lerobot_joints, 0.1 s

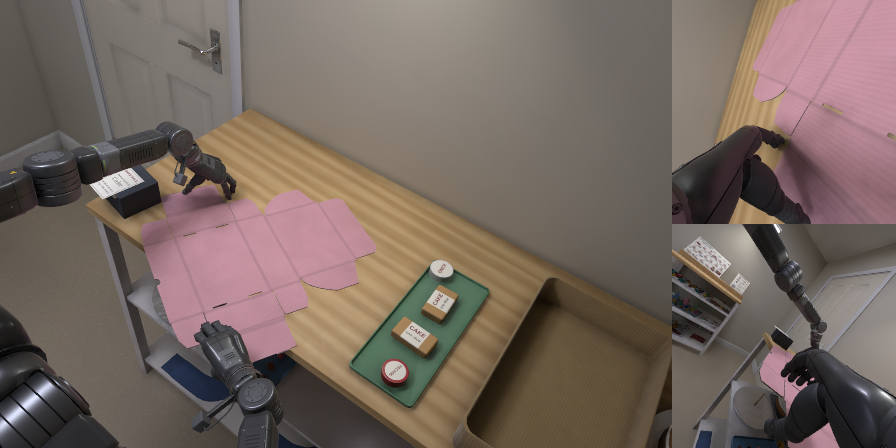R joints 5 63 -33 114 127 -32 -82, 342 -155 891, 20 54 -82, 28 77 57, 63, tips 15 8 125, 21 86 126, 4 86 126, -12 86 122, -28 88 109. L joints 78 7 -76 12 84 -52 -47, 704 210 884, 3 30 -95, -72 67 18, 96, tips 15 12 123, 23 -105 124, 6 -106 125, -10 -40 66, -21 -39 60. Torso joints 339. Base. Camera -52 -646 1893, 62 36 -70, 58 -81 9
{"right_j1.pos": 5.4, "right_j2.pos": 62.7, "right_j3.pos": -33.2, "right_j4.pos": 114.2, "right_j5.pos": 127.1, "right_j6.pos": -32.2, "right_j7.pos": -82.3, "right_grip.pos": 65, "right_thumb_x.pos": 15.2, "right_thumb_y.pos": 8.1, "right_thumb_z.pos": 124.7, "right_index_x.pos": 20.8, "right_index_y.pos": 85.6, "right_index_z.pos": 125.5, "right_middle_x.pos": 4.0, "right_middle_y.pos": 85.7, "right_middle_z.pos": 125.5, "right_ring_x.pos": -12.4, "right_ring_y.pos": 86.4, "right_ring_z.pos": 121.7, "right_little_x.pos": -28.0, "right_little_y.pos": 87.8, "right_little_z.pos": 109.5, "left_j1.pos": 77.7, "left_j2.pos": 6.7, "left_j3.pos": -76.0, "left_j4.pos": 12.3, "left_j5.pos": 84.0, "left_j6.pos": -51.7, "left_j7.pos": -47.0, "left_grip.pos": 100, "left_thumb_x.pos": 15.2, "left_thumb_y.pos": 12.3, "left_thumb_z.pos": 123.0, "left_index_x.pos": 22.9, "left_index_y.pos": -105.3, "left_index_z.pos": 124.4, "left_middle_x.pos": 6.4, "left_middle_y.pos": -106.3, "left_middle_z.pos": 125.3, "left_ring_x.pos": -10.2, "left_ring_y.pos": -40.1, "left_ring_z.pos": 65.8, "left_little_x.pos": -21.2, "left_little_y.pos": -39.1, "left_little_z.pos": 60.0, "t1.pos": 338.9, "forward.pos": 0.0, "left.pos": 0.0, "turn_left.pos": 0.0}

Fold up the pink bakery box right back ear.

{"right_j1.pos": 5.5, "right_j2.pos": 62.8, "right_j3.pos": -33.2, "right_j4.pos": 114.2, "right_j5.pos": 127.1, "right_j6.pos": -32.3, "right_j7.pos": -82.2, "right_grip.pos": 65, "right_thumb_x.pos": 15.3, "right_thumb_y.pos": 8.1, "right_thumb_z.pos": 124.7, "right_index_x.pos": 20.8, "right_index_y.pos": 85.6, "right_index_z.pos": 125.5, "right_middle_x.pos": 3.9, "right_middle_y.pos": 85.7, "right_middle_z.pos": 125.6, "right_ring_x.pos": -12.5, "right_ring_y.pos": 85.6, "right_ring_z.pos": 121.7, "right_little_x.pos": -28.0, "right_little_y.pos": 87.8, "right_little_z.pos": 109.5, "left_j1.pos": 76.5, "left_j2.pos": 11.9, "left_j3.pos": -78.9, "left_j4.pos": 26.3, "left_j5.pos": 79.8, "left_j6.pos": -52.2, "left_j7.pos": -35.8, "left_grip.pos": 100, "left_thumb_x.pos": 15.6, "left_thumb_y.pos": 12.4, "left_thumb_z.pos": 123.0, "left_index_x.pos": 24.4, "left_index_y.pos": -105.0, "left_index_z.pos": 124.3, "left_middle_x.pos": 6.7, "left_middle_y.pos": -106.4, "left_middle_z.pos": 125.2, "left_ring_x.pos": -10.3, "left_ring_y.pos": -40.1, "left_ring_z.pos": 65.7, "left_little_x.pos": -20.9, "left_little_y.pos": -39.1, "left_little_z.pos": 59.9, "t1.pos": 338.6, "forward.pos": 0.1, "left.pos": 0.0, "turn_left.pos": 0.0}
